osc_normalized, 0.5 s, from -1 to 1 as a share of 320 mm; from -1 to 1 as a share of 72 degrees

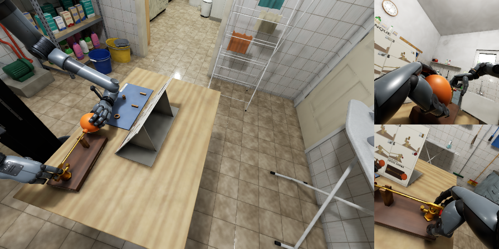R 502 -2 891, -9 25 -96, 95 30 -1, 32, tips 17 13 124, 27 80 125, 6 44 75, -13 40 67. L 408 226 896, 16 -96 -21, -83 -1 -55, 82, tips 16 1 124, 28 -95 125, 6 -100 124, -17 -94 121. Base. Camera 978 66 1510, -27 56 -78, 81 57 13

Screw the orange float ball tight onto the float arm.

[0.000, 0.000, 0.000, 0.000, 0.000, 0.000, 0.34, 0.000, 0.000, 0.000, 0.000, 0.000, 0.000, 0.000, 0.000, 0.000, 0.000, 0.000, 0.000, -0.005, -0.002, -0.026, 0.353, -0.738, 0.001, -0.40, 0.004, 0.006, 0.000, 0.000, -0.005, -0.003, 0.000, 0.000, 0.000, 0.000, 0.000, 0.000, 0.000, 0.000, 0.000]
